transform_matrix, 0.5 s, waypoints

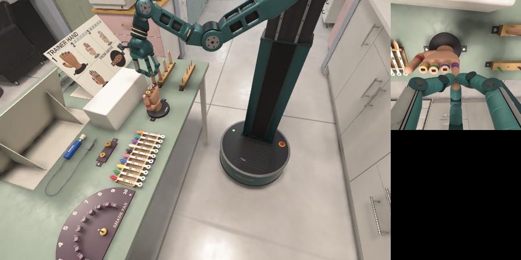R 362 -494 1057, -3 7 -100, -92 38 6, 5, tips 0 -10 151, 8 5 151, -11 6 152. Base. Camera 922 9 1556, -54 -30 -79, -41 91 -7
matrix: -0.382 -0.924 -0.033 0.362 -0.923 0.379 0.069 -0.494 -0.052 0.057 -0.997 1.057; gripper: 0.005; thumb: 0.000 -0.010 0.151; index: 0.008 0.005 0.151; middle: -0.011 0.006 0.152
base: 0.000 0.000 0.000

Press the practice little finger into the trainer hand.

matrix: -0.382 -0.924 -0.033 0.362 -0.923 0.379 0.068 -0.494 -0.050 0.056 -0.997 1.043; gripper: 0.000; thumb: -0.001 0.002 0.144; index: -0.010 -0.002 0.140; middle: 0.010 -0.006 0.137
